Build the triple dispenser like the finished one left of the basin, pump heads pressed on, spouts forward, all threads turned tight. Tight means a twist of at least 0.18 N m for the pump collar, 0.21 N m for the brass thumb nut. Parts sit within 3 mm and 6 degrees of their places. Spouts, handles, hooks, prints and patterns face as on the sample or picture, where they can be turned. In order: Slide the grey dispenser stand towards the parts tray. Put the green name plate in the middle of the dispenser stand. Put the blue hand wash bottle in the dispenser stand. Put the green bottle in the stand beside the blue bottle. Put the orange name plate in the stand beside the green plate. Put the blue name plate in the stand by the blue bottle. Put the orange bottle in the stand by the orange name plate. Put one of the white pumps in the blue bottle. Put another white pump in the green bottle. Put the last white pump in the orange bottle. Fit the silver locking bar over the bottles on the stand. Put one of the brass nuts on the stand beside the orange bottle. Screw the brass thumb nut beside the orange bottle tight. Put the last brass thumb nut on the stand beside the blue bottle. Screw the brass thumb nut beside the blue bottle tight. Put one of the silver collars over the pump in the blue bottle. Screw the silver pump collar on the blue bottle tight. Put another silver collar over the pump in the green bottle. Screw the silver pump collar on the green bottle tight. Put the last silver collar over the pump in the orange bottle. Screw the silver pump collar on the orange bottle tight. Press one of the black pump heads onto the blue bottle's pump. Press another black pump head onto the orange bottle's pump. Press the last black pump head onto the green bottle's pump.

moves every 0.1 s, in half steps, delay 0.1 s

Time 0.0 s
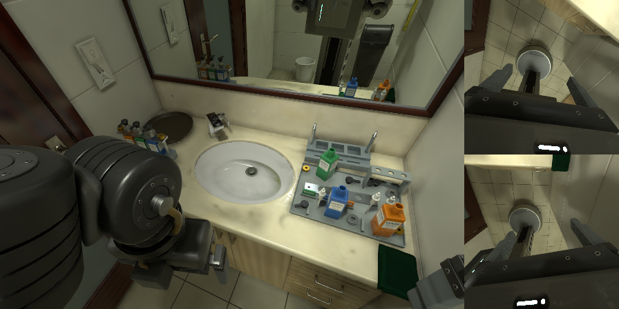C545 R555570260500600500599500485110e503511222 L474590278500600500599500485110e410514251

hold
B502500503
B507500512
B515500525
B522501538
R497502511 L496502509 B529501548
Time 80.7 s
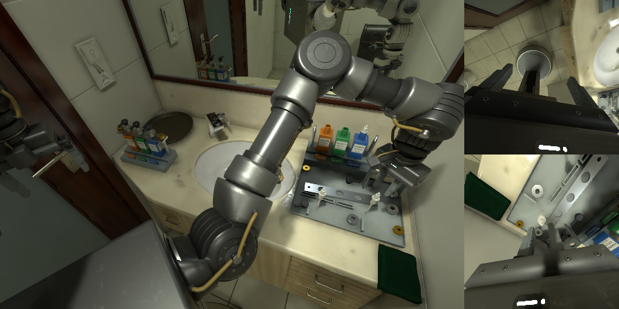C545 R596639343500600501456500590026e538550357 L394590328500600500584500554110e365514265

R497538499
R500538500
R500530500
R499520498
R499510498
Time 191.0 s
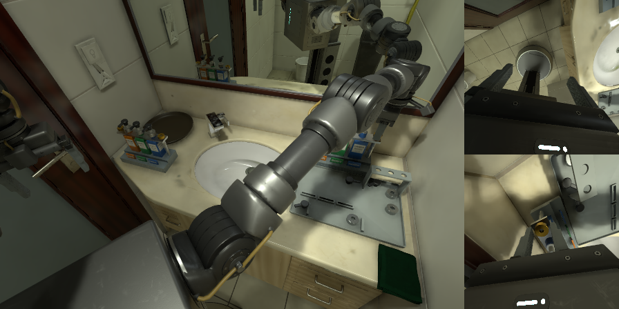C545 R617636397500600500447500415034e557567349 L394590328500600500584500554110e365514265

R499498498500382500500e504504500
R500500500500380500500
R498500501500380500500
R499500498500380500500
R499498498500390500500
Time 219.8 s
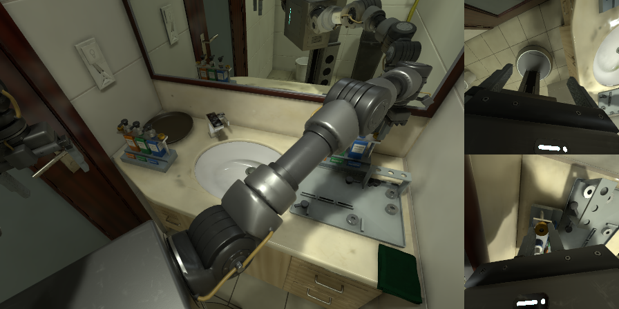C545 R617636397500600500499500400025e558569348 L394590328500600500584500554110e365514265

hold
hold
R499498498500500500500
hold
hold
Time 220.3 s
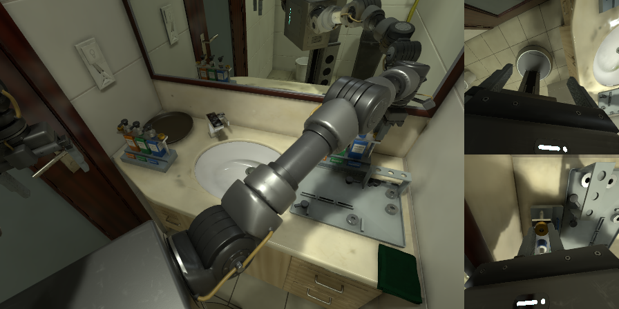C545 R617636397500600500482500402025e558568348 L394590328500600500584500554110e365514265

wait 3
R499496498
hold
hold
R499496498500526500500
R499496498500546500500
R499496498500538500500
R499496498500516500500
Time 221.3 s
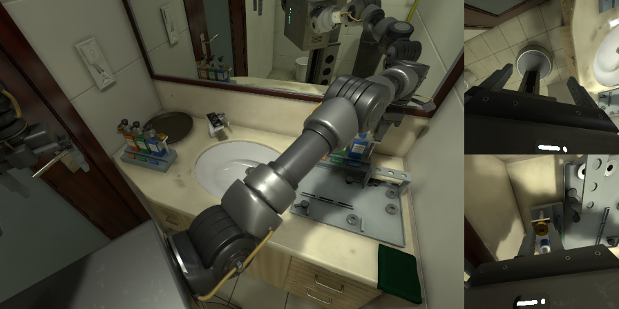C545 R617636397500600500463500407025e558568348 L394590328500600500584500554110e365514265

hold
hold
R499496498500524500500
R499496498500546500500
R499496498500538500500
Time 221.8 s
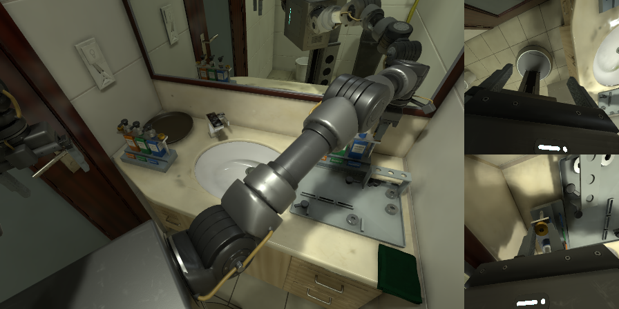C545 R617636397500600500451500413025e557567348 L394590328500600500584500554110e365514265

hold
hold
hold
R499496498500480500510
R499496498500454500509
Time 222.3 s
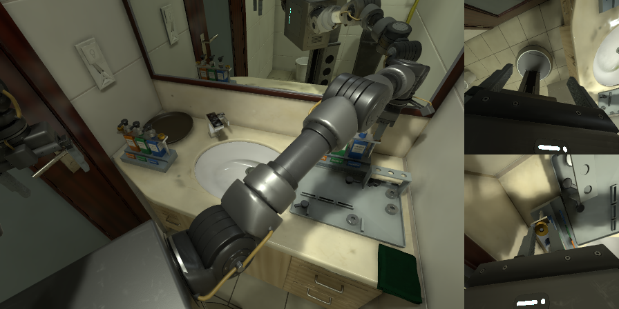C545 R617636397500600500441500419025e557567349 L394590328500600500584500554110e365514265

R499496498500418500500
R499500498500390500500e505508497
R499502498500376500500
R498500501500374500500
R499500498500372500500
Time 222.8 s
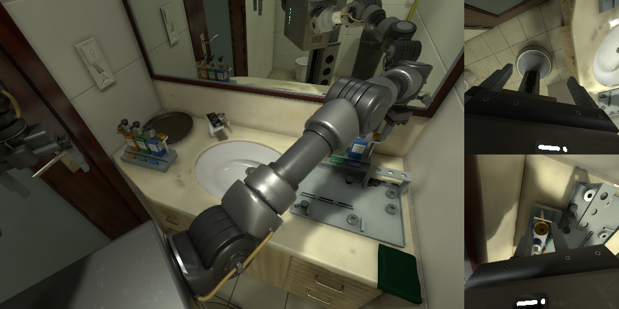C545 R617636397500600500521500402035e558568348 L394590328500600500584500554110e365514265

R499498498500382500500
R499500498500424500500
R500500500500468500500
hold
hold
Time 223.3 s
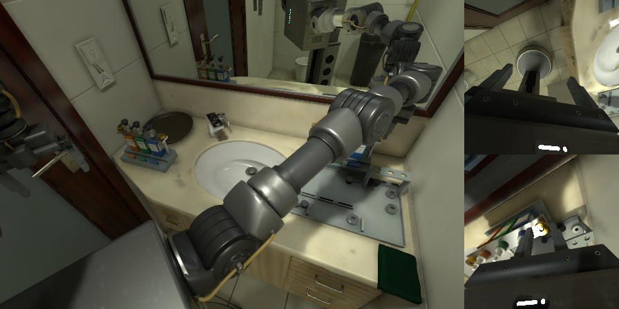C545 R617636397500600500578500438034e561574347 L394590328500600500584500554110e365514265

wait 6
R500500500
hold
hold
hold
R500498500500504500484
